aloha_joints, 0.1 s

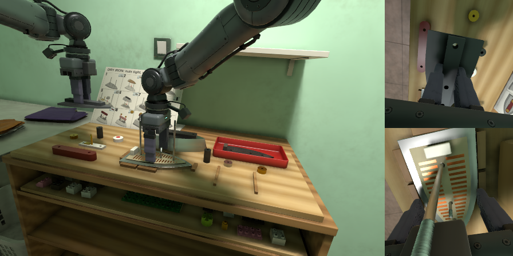R joints 13 4 -54 64 -31 -66 -9, 317 7 55, 0 -1 -100, 100 2 0, 88. L joints -13 -6 18 105 -52 -92 -56, 327 271 183, 0 0 -100, 100 2 0, 22. Torso joints 730. Base. Camera -204 -221 321, 92 22 -31, 25 -97 7
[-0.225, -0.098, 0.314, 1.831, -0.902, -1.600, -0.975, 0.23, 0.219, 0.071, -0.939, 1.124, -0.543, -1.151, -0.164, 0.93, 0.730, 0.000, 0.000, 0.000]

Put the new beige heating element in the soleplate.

[-0.223, -0.103, 0.319, 1.835, -0.903, -1.605, -0.979, 0.00, 0.167, 0.082, -0.849, 1.275, -0.639, -1.278, -0.134, 0.93, 0.730, 0.000, 0.000, 0.000]
